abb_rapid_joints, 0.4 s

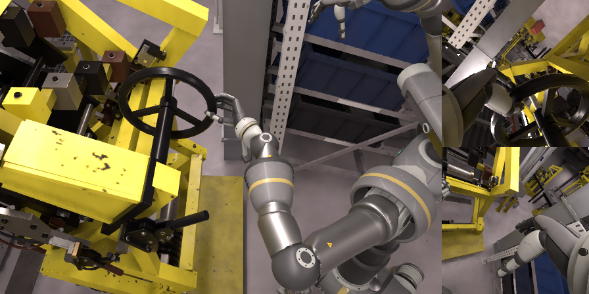R joints 142 10 -81 69 -80 106 -119, 430 29 1608, 0 0 -100, 100 0 0, 81, tips 13 -10 103, 18 89 104, 3 90 105, -11 90 102, -24 88 86. L joints -12 107 23 126 17 -34 1, 552 337 1429, 86 50 1, -50 86 3, 18, tips 10 -23 104, 16 -53 105, 2 -53 105, -11 -55 102, -25 -52 92. Torso joints 366. Camera 8 786 2166, 46 -41 -79, -68 -73 -1
T_ROB_R: MoveAbsJ [142.2,10.4,-81.4,68.6,-79.9,105.6,-119.2], vmax, fine, tool0;
T_ROB_R: g_MoveTo 80.6;
T_ROB_R: Set_thumb [12.5,-10.3,103.3];
T_ROB_R: Set_index [17.8,89.0,104.3];
T_ROB_R: Set_middle [3.3,89.6,105.3];
T_ROB_R: Set_ring [-10.6,89.9,102.2];
T_ROB_R: Set_little [-23.7,87.8,85.8];
T_ROB_L: MoveAbsJ [-12.2,106.6,22.5,126.0,17.0,-34.0,0.6], vmax, fine, tool0;
T_ROB_L: g_MoveTo 17.6;
T_ROB_L: Set_thumb [10.3,-23.1,103.9];
T_ROB_L: Set_index [15.9,-53.2,105.2];
T_ROB_L: Set_middle [2.4,-53.4,104.6];
T_ROB_L: Set_ring [-10.9,-54.7,102.0];
T_ROB_L: Set_little [-24.9,-51.7,91.5];
Set_torso [365.8];

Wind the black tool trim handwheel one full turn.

T_ROB_R: MoveAbsJ [142.1,10.0,-81.5,68.1,-80.0,105.6,-119.4], vmax, fine, tool0;
T_ROB_L: MoveAbsJ [-40.2,102.1,29.8,122.3,-36.0,-40.8,16.9], vmax, fine, tool0;
T_ROB_L: g_MoveTo 0.4;
T_ROB_L: Set_thumb [18.4,-58.2,86.9];
T_ROB_L: Set_index [16.6,-33.7,97.1];
T_ROB_L: Set_middle [3.5,-45.0,101.4];
T_ROB_L: Set_ring [-10.4,-49.3,100.3];
T_ROB_L: Set_little [-23.6,-48.5,91.0];
